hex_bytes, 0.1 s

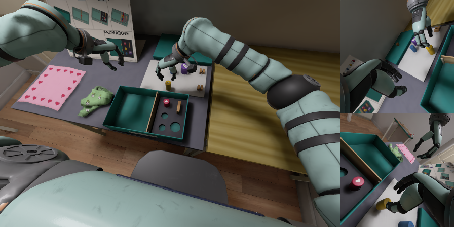R -31 385 336, 0 100 -1, -99 0 17, 33, tips 13 16 104, 18 62 105, 3 62 105. L -218 317 345, -1 100 0, -55 -1 -84, 20, tips 13 -23 104, 18 -55 105, 4 -55 105. Base. Head 13 54. Camera 488, -4 92 40, 100 5 0

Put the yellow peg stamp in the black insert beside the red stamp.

7DF7FF816800800800960800800800800800800800800800800800800800800800C1B800800800800800800800800800800800800800800
